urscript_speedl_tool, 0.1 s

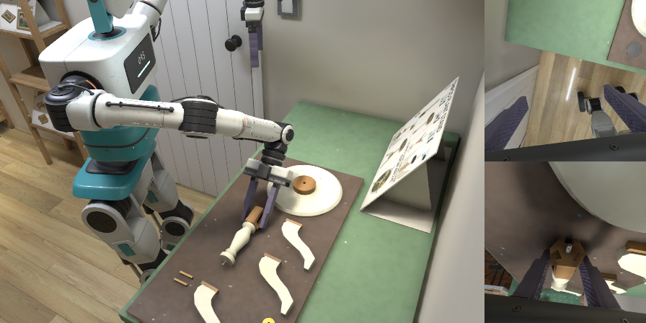R -29 819 760, -35 71 -62, 87 0 -49, 48. L 10 554 1279, 0 100 0, -14 0 -99, 128. Base. Camera 1652, -5 62 78, 100 8 0

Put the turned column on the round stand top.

speedl(in_tool([-0.042, 0.000, -0.042, 0.00, 0.00, 0.00]), a=5) # right
rq_move(179) # right
speedl(in_tool([0.000, 0.000, 0.000, 0.00, 0.00, 0.00]), a=5) # left
rq_move(0) # left
set_base([0.000, 0.000, 0.00])
